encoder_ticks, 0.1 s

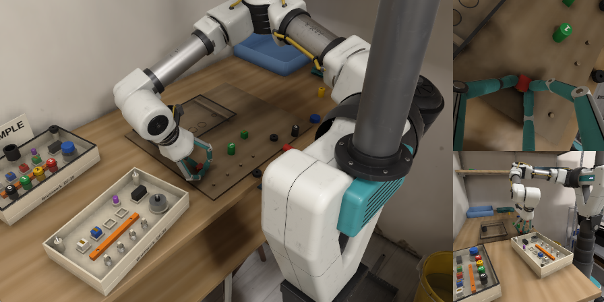R joints 105 18 -114 103 -92 98 76, 445 -118 25, 6 -51 -86, -99 -12 0, 12, tips 0 -24 200, 6 4 200, -6 4 200. Torso joints 318. Base. Camera -127 376 711, 54 -55 -64, -71 -70 0
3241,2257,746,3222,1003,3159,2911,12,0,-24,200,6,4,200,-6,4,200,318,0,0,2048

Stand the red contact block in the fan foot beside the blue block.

3240,2257,746,3223,1003,3159,2911,11,0,-26,199,8,3,199,-5,3,199,318,0,0,2048
